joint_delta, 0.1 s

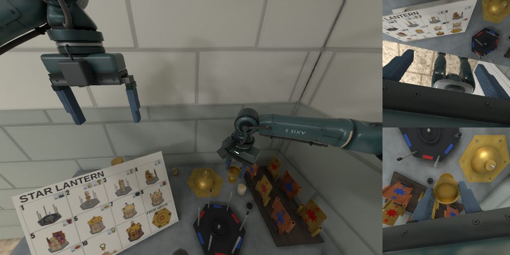R joints 94 47 -97 109 -89 86 -72, 437 -187 228, 1 -1 -100, 72 69 0, 44. L joints 115 38 -75 99 -63 115 -109, 386 156 487, 0 0 -100, 0 -100 0, 110. Torso joints 490. Base. Camera 119 -6 620, 85 -6 -53, -7 -100 0

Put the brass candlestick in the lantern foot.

R511489504590512507605492 L502499500497501502499500 T498 B500500500
